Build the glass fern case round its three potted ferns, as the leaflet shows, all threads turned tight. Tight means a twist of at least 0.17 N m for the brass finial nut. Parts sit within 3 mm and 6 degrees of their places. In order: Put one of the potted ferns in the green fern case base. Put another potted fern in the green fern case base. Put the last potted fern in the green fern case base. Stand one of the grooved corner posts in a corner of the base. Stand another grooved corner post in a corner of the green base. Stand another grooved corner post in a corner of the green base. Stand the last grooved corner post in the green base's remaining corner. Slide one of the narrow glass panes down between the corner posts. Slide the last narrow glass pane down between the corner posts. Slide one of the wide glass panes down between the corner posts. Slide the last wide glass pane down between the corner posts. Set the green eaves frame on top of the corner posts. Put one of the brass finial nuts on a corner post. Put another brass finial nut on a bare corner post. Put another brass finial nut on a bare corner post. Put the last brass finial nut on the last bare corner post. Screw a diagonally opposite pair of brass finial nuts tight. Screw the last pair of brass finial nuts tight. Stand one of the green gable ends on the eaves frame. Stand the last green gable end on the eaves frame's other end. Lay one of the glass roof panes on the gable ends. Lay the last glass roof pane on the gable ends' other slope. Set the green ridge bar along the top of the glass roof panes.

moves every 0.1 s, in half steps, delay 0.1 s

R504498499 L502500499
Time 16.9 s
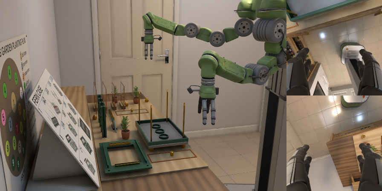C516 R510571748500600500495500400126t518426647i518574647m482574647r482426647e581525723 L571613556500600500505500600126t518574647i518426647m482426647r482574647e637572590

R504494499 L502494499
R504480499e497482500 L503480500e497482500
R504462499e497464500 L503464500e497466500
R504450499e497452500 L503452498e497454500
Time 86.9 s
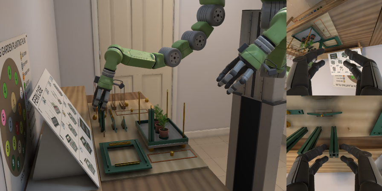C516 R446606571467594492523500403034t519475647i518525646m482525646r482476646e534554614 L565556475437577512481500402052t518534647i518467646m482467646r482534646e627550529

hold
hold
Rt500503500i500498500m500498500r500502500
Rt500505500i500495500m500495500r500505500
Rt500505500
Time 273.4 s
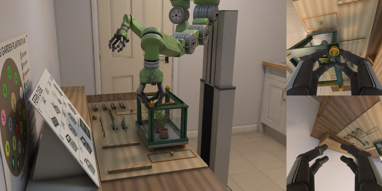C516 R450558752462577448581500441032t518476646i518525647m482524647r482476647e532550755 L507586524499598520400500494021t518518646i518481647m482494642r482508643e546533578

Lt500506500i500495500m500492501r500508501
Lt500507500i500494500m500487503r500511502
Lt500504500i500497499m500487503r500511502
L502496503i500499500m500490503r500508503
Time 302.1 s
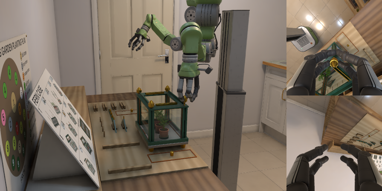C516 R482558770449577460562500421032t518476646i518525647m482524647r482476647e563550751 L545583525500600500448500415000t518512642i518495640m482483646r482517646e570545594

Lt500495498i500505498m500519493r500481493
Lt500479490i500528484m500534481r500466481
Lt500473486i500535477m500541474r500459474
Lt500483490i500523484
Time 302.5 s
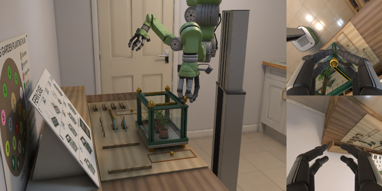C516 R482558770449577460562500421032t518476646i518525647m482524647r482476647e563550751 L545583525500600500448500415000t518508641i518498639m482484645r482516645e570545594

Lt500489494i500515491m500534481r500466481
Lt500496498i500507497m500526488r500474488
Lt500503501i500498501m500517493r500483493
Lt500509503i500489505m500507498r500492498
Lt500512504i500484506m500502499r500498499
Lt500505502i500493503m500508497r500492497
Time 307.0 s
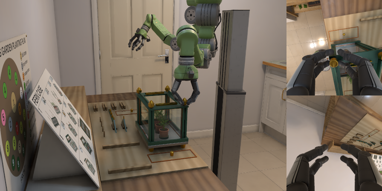C516 R482558770449577460562500421032t518476646i518525647m482524647r482476647e563550751 L541586523500600496400500495013t518517644i518489643m482482646r482517646e567552591

Lt500473486i500535477m500541475r500461475
Li500530480m500542474r500460474
Lt500487493i500518489m500537478r500464479
Lt500493497i500509496m500529486r500472486
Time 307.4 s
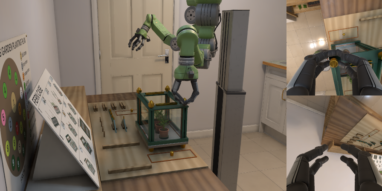C516 R482558770449577460562500421032t518476646i518525647m482524647r482476647e563550751 L541586523500600496400500494000t518509641i518498639m482483645r482516645e568553591

Lt500499500i500500501m500520492r500481492
Lt500506502i500492504m500511496r500490496
Lt500512504i500484507m500502500r500498500
Lt500510503i500486505m500503499
Lt500506502i500491503m500502499r500498500
Lt500504501i500493501m500499500r500502500
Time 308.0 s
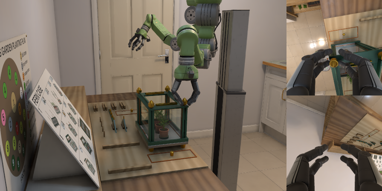C516 R482558770449577460562500421032t518476646i518525647m482524647r482476647e563550751 L541586523500600496400500494018t518519645i518486645m482482646r482517646e568553591

Lt500505501i500492501m500496500r500505500
Li500492501m500495500r500506500
Lt500502501i500495501m500496501
hold
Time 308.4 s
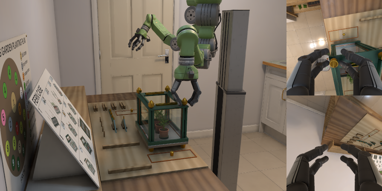C516 R482558770449577460562500421032t518476646i518525647m482524647r482476647e563550751 L541586523500600496400500494033t518525646i518476646m482478646r482522646e568553591

L502498503m500499500
hold
L501494502t500499500i500501500
L503490500
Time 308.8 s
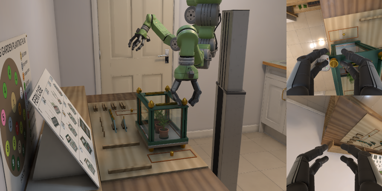C516 R482558770449577460562500421032t518476646i518525647m482524647r482476647e563550751 L541586523500600496400500494034t518525647i518475647m482476646r482524646e568552591

L503486500
L501486502
L501480502
L502470503
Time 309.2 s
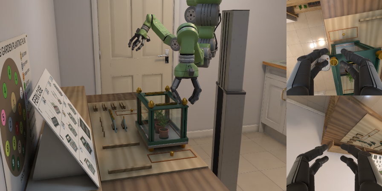C516 R482558770449577461562500421032t518476646i518525647m482524647r482476647e563550751 L541583523500600496400500494033t518524647i518476647m482476646r482524646e567550591

L504468502
L503472500
L503482500
hold
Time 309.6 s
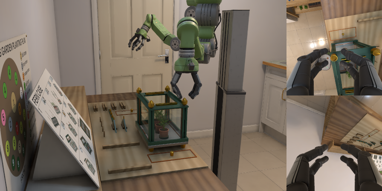C516 R482558770449577460562500421032t518476646i518525647m482524647r482476647e563550751 L541577523500600496400500494033t518524647i518476647m482476646r482524646e567545591

hold
hold
B499503501
B495509504
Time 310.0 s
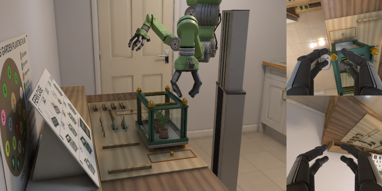C516 R482558770450577460562500421032t518476646i518525647m482524647r482476647e563550750 L541577523500600496400500494033t518524647i518476647m482476646r482524646e568545591

B491517508
B486526512
B482535516
L506504488 B478542519
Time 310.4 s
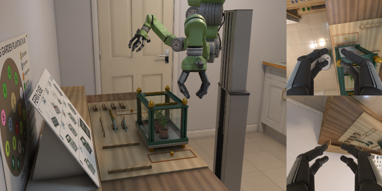C516 R484559756451577458565500424032t518476646i518525647m482524647r482476647e566550738 L552576511500600496400500491033t518524647i518476647m482476646r482524646e576545579

B475547521
B472552523
B470556525
B468558527
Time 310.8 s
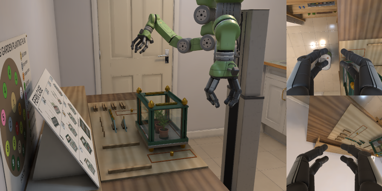C516 R490558728453577456569500428032t518476646i518525647m482524647r482476647e571550720 L572577488500600496401500485033t518524647i518476647m482476646r482524646e589545561

B468559527
B468558527
B469557526
B471554525
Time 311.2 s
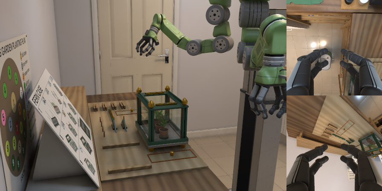C516 R502558689458577452575500434032t518476646i518525647m482524647r482476647e584550685 L605577457501600496403500476033t518524647i518476647m482476646r482524646e619545529

B474550522
B477544520
B480537517
B484530514
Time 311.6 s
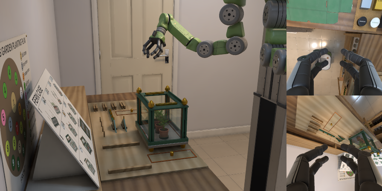C516 R512558662461577450579501439032t518476646i518525647m482524647r482476647e594550664 L629577437501600497405500470033t518524647i518476647m482476646r482524646e638545510

B488523510
B493514506
hold
hold
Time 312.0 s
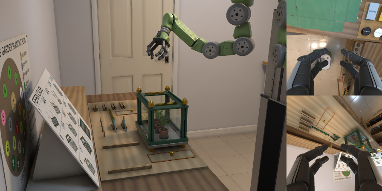C516 R516557653461577449580501441032t518476646i518525647m482524647r482476647e597550657 L638577431501600497405499468033t518524647i518476647m482476646r482524646e645544504

hold
hold
hold
hold
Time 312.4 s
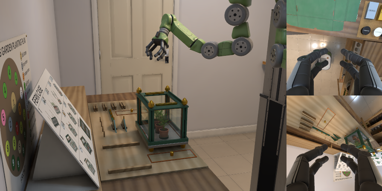C516 R514558655462577448580500441032t518476646i518525647m482524647r482476647e597550657 L636576432501600496405500468033t518524647i518476647m482476646r482524646e644545504

hold
hold
hold
hold
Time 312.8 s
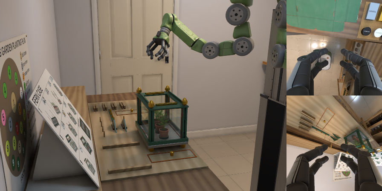C516 R515558654462577449580500441032t518476646i518525647m482524647r482476647e597550657 L637577431501600496405500468033t518524647i518476647m482476646r482524646e644545504

hold
hold
hold
hold
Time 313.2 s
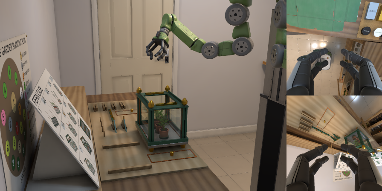C516 R515558654462577448580500441032t518476646i518525647m482524647r482476647e597550657 L637577432501600496405500468033t518524647i518476647m482476646r482524646e644545504

hold
hold
R496500481509488506500 L482494516495490503500
R490506455518474512500 L460494531493478507500
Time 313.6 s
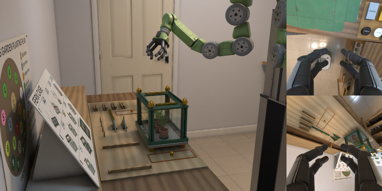C516 R515558652462577449582503443032t518476646i518525647m482524647r482476647e597550656 L635576433500600495406498465033t518524647i518476647m482476646r482524646e644545506

R485514430532454517500 L442498546491462511500
R481520415543436523500 L426500555490448514500
R482518412547426525500e479494461 L415500560494436516500
R484518418546420524500 L415500560497426517500e487512554
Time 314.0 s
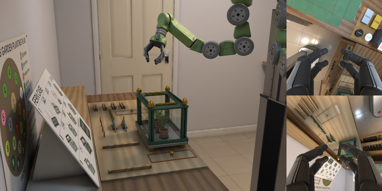C516 R511562636470586458595527488032t518476646i518525647m482524647r482476647e594548649 L620576443494599487426487434033t518524647i518476647m482476646r482524646e641548518

R484516423543416523500 L415500563500418517500e486514546
R485514427541416520500e471480462 L414500561503414518500e486510539
R486514429540414515500e465478461 L414502561506410518500e484510529
R486516429538410512500e467466460 L415502560507408517500e482508520
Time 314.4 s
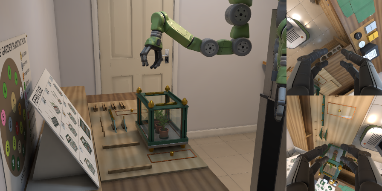C516 R507566619481594472576532556032t518476646i518525647m482524647r482476647e587543640 L601576456492598482482481404033t518524647i518476647m482476646r482524646e638551527

R486516429534408510500 L418502561508406519500e480502517
R485514430532410507500 L422500563508404519500e483498517
R485514427528408502500 L425500568508404519500e483496517
R484514426526406499500 L430500571508406519500e483496517
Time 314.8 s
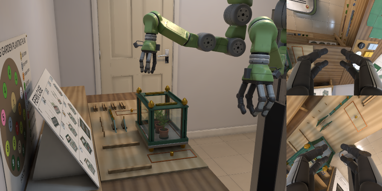C516 R504570604492599487519515597032t518476646i518525647m482524647r482476647e579533630 L583576470493598481552487415032t518524647i518476647m482476646r482524646e635551531

R483518421524406495500e448460441 L435502578510406517500e483498517
R483518417520408493500e444470434 L440502582509406516500e482498516
R483518417515418490500e444474434 L443500585509406516500e481494518
R483520421510430490500e448476437 L440500589509408516500e477488516
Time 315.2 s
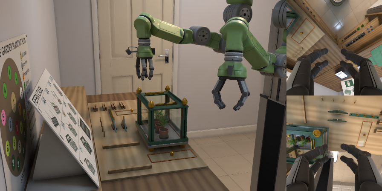C516 R500574588502600500460501591032t518476646i518525647m482524647r482476647e571527620 L571577485494598481592498461032t518524647i518476647m482476646r482524646e632551534

R488522438505450494500e461486449 L440500589509410513500e469484512
R493526456502470496500 L442500590510416510500e464480511
R497528478 L442498590512422506500e458474510
R499524496498498501500 L445498588512430504500e453466509
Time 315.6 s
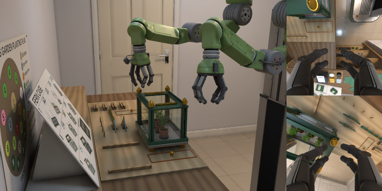C516 R498580575507600507432500573032t518476646i518525647m482524647r482476647e562523608 L556577506498599485594507533032t518524647i518476647m482476646r482524646e625546538

R501514504 L447498581510442500500e451466508
R502504506 L453500572510452497500e451468508
L462508557509468496500
L473516541508480497500
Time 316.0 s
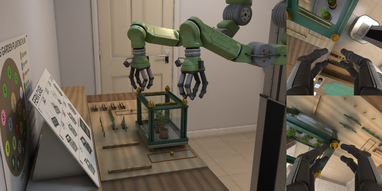C516 R497582576507600506432500573032t518476646i518525647m482524647r482476647e562524608 L546578521505600492577501564032t518524647i518476647m482476646r482524646e615539540

L487520524
L499520508
L504512502
hold
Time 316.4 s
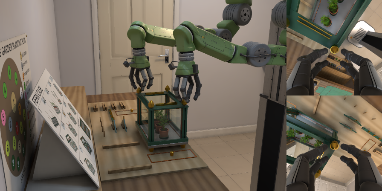C516 R497582575507600506432500573032t518476646i518525647m482524647r482476647e562524608 L544582524506600494574500567032t518524647i518476647m482476646r482524646e614541541

hold
hold
hold
hold
hold
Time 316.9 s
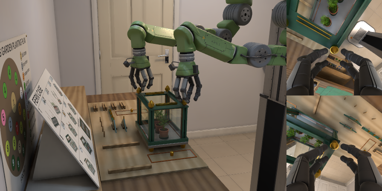C516 R497582576507600506432500573032t518476646i518525647m482524647r482476647e562524608 L544582524506600494574500567032t518524647i518476647m482476646r482524646e614541540

R504500502 L503500500
hold
L501498502
L501498502
hold
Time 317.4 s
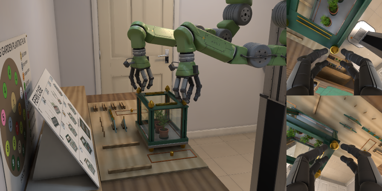C516 R497583576507600506432500573032t518476646i518525647m482524647r482476647e562525608 L544583524506600494574500567032t518524647i518476647m482476646r482524646e614541540

R503500500t500502500i500496500m500497500r500503500 Lt500497500i500503500m500502500r500498500
R504502502t500508500i500491500m500492500r500508500 L503502500t500492500i500509500m500508500r500492500
R505504504t500511500i500487500m500488500r500512500 L503506500t500488500i500512500m500511500r500489500
R505502504500502500500t500503500i500497499m500497500r500503500 Lt500492500i500508500m500508500r500492500
